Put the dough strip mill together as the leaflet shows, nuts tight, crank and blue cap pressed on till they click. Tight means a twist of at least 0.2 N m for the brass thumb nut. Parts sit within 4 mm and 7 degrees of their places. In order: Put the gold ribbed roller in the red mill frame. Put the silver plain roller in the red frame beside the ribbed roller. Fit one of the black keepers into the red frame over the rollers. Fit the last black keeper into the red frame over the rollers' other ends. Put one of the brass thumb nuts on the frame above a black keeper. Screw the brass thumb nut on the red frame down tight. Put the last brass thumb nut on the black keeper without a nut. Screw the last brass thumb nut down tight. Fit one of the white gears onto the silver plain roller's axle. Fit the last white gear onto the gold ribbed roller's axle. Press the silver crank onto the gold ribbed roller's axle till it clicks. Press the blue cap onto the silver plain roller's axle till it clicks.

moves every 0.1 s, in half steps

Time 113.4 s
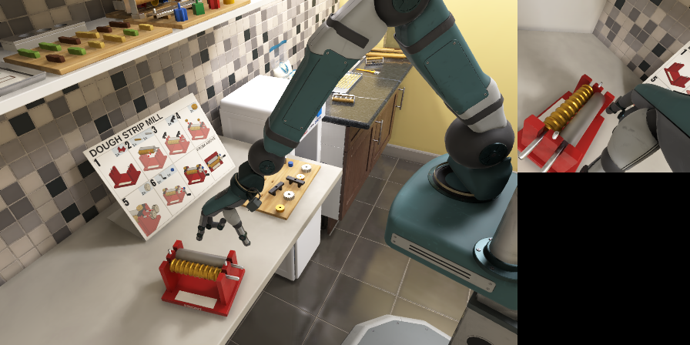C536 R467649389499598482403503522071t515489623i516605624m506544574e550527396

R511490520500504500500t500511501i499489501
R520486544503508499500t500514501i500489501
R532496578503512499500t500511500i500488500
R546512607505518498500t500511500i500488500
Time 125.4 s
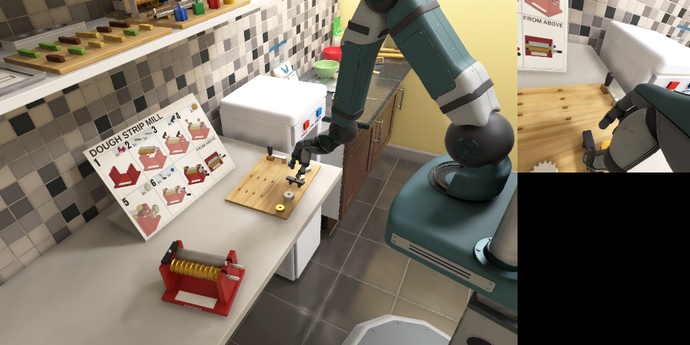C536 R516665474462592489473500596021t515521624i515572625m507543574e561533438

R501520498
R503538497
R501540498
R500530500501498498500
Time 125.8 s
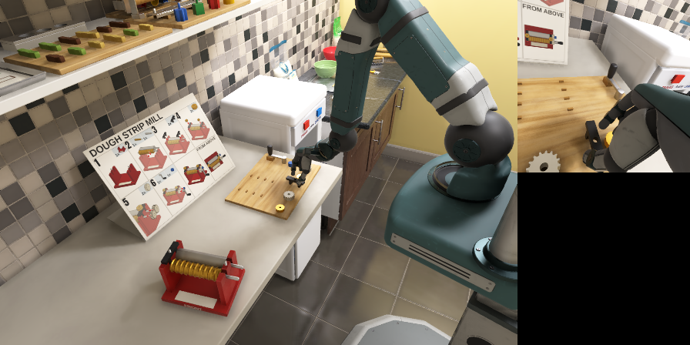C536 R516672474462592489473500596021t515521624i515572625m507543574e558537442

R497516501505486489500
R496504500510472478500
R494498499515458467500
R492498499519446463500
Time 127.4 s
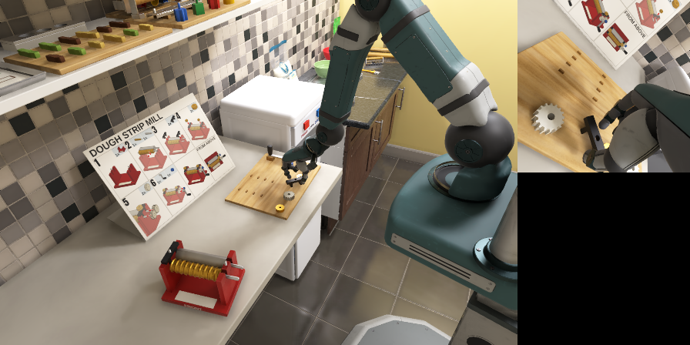C536 R516673474502600503425499566021t515521624i515572625m507543574e557536438

R508496506462576540500
R511496505469572543500
R509498504478556538500
R506498501487540529500
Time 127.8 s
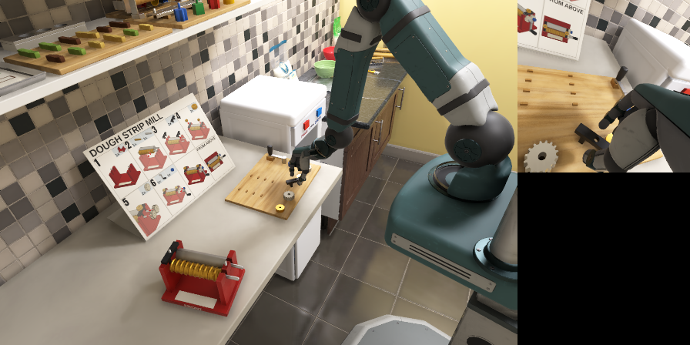C536 R516672474470595489464500593021t515521624i515572625m507543574e558537441

R504500502493520516500
R502500501
hold
R502500501500500500500
Rt500504500i500496500
R500500500
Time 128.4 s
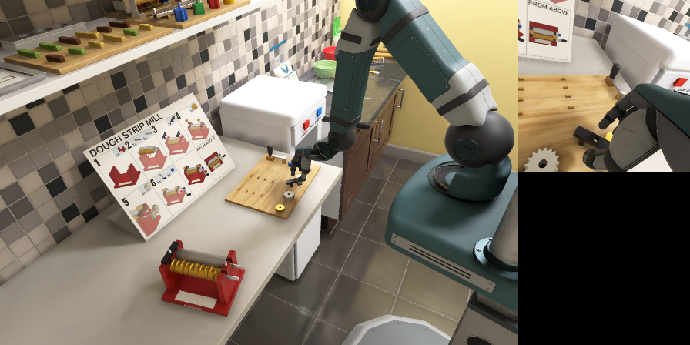C536 R516672474465593489470500595020t515522624i515571625m507543574e558537442

Rt500504500i500496500
Rt500504500i500496500
Ri500496500
Rt500503500i500496500
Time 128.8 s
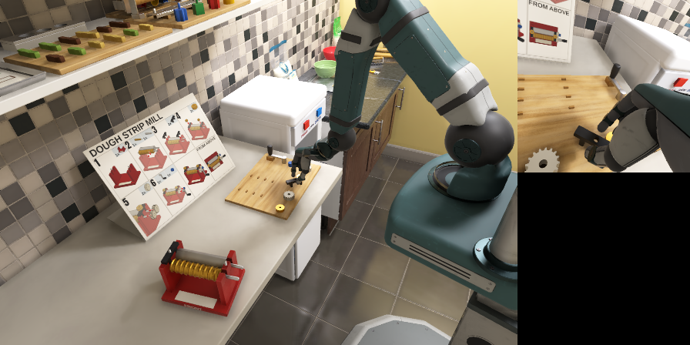C536 R516672474465593489469500595013t515527624i515566625m507543574e558537442

hold
Rt500506499i500494499m500500499
Rt500501500i500498500m500501500
R502508501t501505499i501494499m500500499
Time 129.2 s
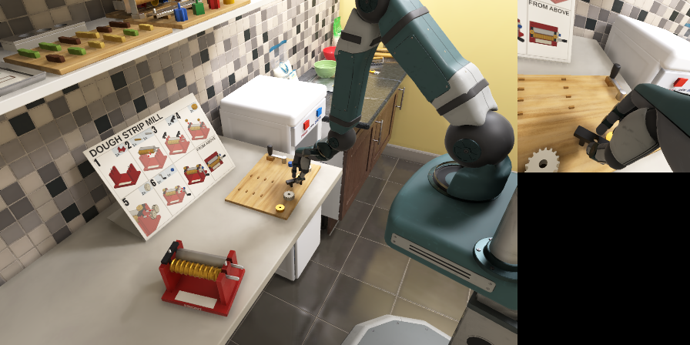C536 R516672474466593489469500595006t515531624i516561625m507543573e558537442

R501514503501498498500t500499501i500503501m500500501
hold
R500504500t499498501
Rt500499500
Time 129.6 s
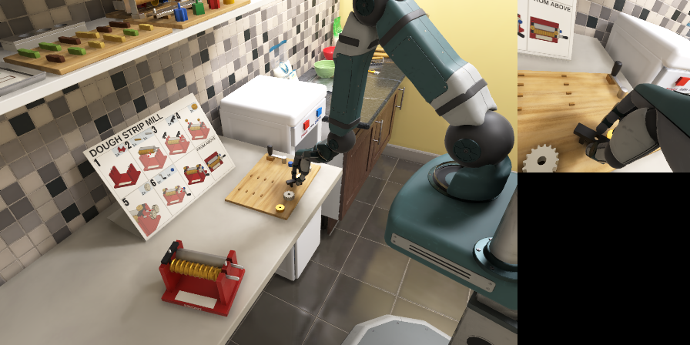C536 R517674474466594489469500595008t515530625i516564626m507543574e557539443

hold
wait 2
Rt500505500i500493500
hold
Rt500505500i501492499
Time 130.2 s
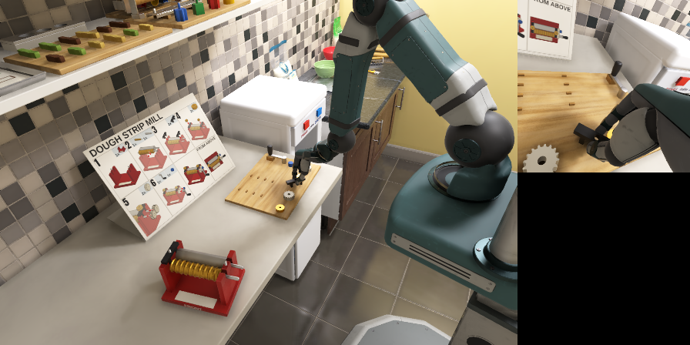C536 R517674474466594489469500595004t515533625i516559626m507543574e557539443

Rt500501500i501496499
Rt500506498i501492497m500500499
Rt501512496i502488496m500500497
Rt501515495i502487495
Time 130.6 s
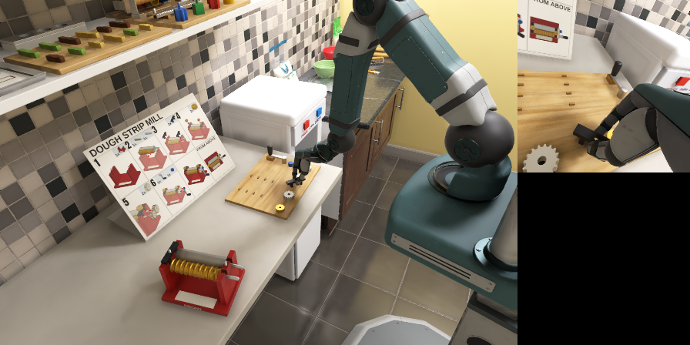C536 R517674474466594489469500595002t515533624i516557626m507543572e557539443

Rm500500497
R500488500i502486495m500500497
R499470497t502513496m500500497
R489456475500494500500m500500497
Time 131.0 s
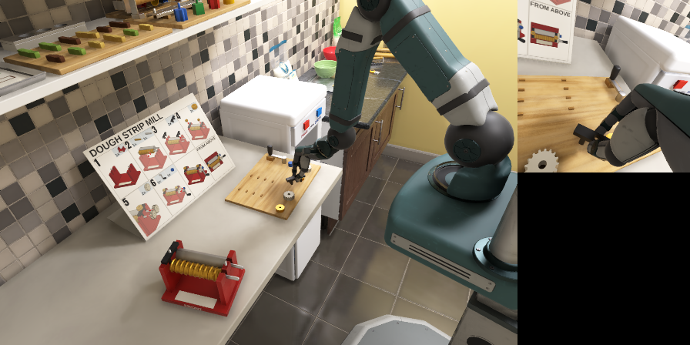C536 R516671474466593489469500595002t515534624i516557626m507544569e558536441

R474450442499484497500
R459454416497476497500m500500497
R451462401497470497500
R446468392497468497500m500500497
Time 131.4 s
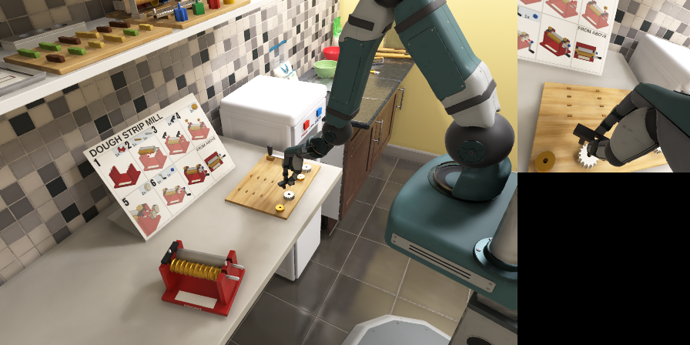C536 R508660455472594482451502587002t515534624i516557626m507544566e560528428

R443470388497466497500
R442468386498466495500
R441468383498466495500m500501498
R441468383497466497500
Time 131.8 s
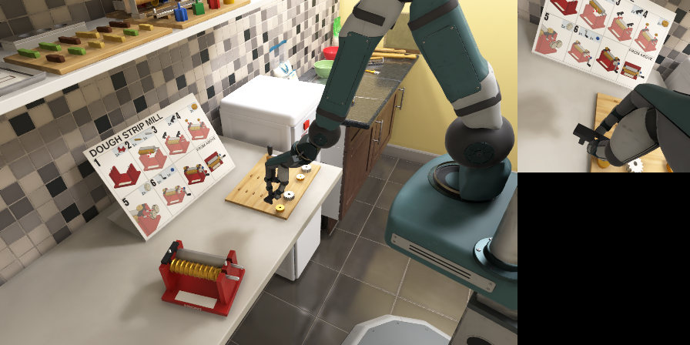C536 R497654431481595475431505572002t515534624i516557626m507544563e561523415

R444466382497466497500
R444466382498468495500
R444468382498468495500
R444470380499468497500
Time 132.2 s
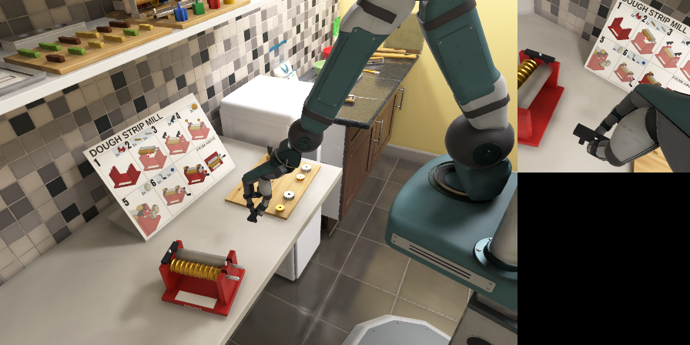C536 R485646407491595471416508554003t515534624i516557626m507545563e562520404

R443474380499470497500
R441480379500470496500
R440490381501472494500
R447504399500478496500
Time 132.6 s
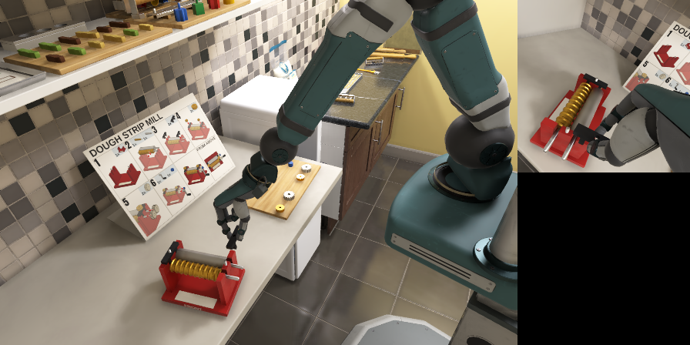C536 R473643383501596471407511535003t515534624i516557626m507545563e558522396

R462520428499484497500
R478524457
R491514481500496500500
hold
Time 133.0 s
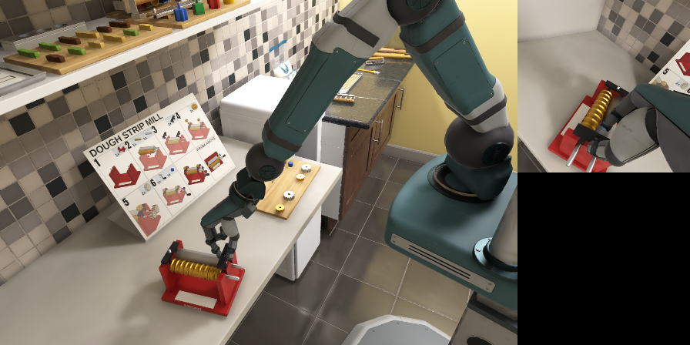C536 R469647376504596471405512529003t515534624i516557626m507545563e552526392

R501498498499500502500
hold
R500500500
R499508502498502499500
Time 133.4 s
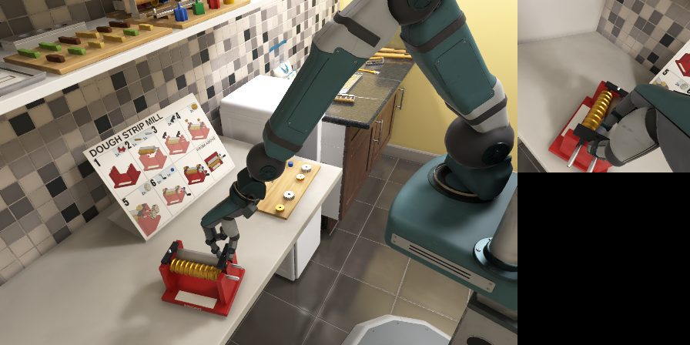C536 R469647376503596471405512529003t515534624i516557626m507545563e552526392

R498520504497506501500
R497526503497506501500
R498524504
R501518503499500502500
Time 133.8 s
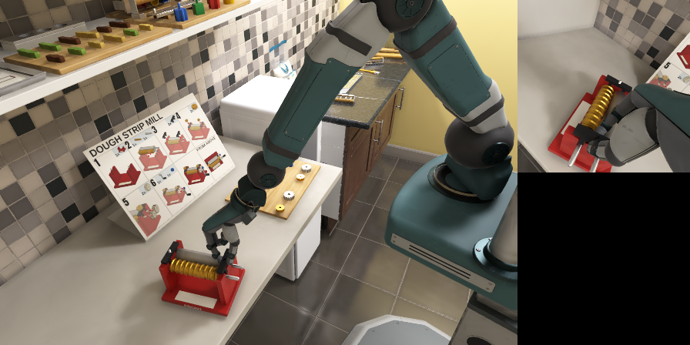C536 R469651376502595469406512532003t515534624i516557626m507545563e549528392

R502514501500500504500
R502510501500500509500
R502506501499500513500
R502504501498500514500
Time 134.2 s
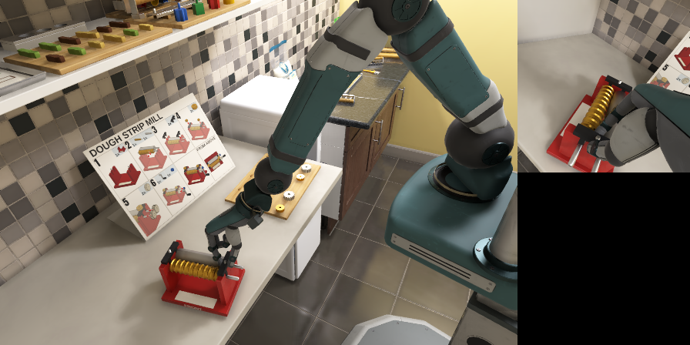C536 R469654376495595468405505532003t515534624i516557626m507545563e548529392

R499502502499500513500i502487496
R497500501500500509500
hold
hold
Rt502511497i502491497
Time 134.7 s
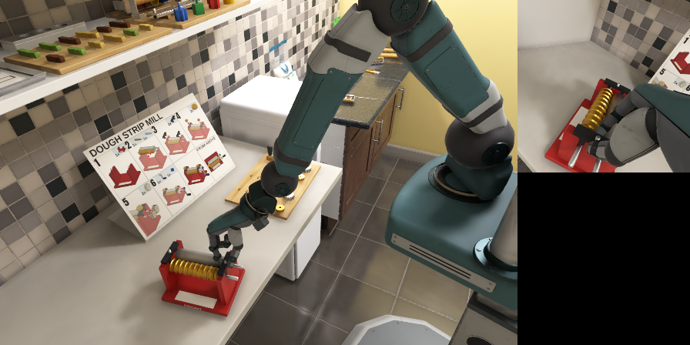C536 R469654377490594468405500532003t515533624i516557626m507545563e547530392

Rt501504499i501497499
Rt500499500i500501500
Rt500497500i499503500
Rt500496500i499505500
Rt500488499i499514499m500499505
